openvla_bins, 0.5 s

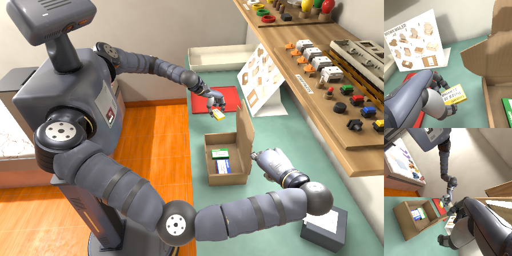R 214 120 734, 5 20 98, -55 -81 19, 32, tips 15 14 125, 15 80 126, 6 44 74, -10 40 66, -22 39 59. L 118 -72 1096, 17 85 50, -86 38 -35, 22, tips 15 -21 125, 16 -71 125, 6 -45 63, -10 -43 56, -22 -42 51. Base. Camera 1664, -4 -73 -68

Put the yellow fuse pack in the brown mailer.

128 128 128 128 128 128 86 128 128 128 128 128 128 128 128 128 128 128 128 128 128 128 111 180 76 131 178 174 18 128 128 128 128 128 128 128 128 128 128 128 128 128 128 128 128 128 128
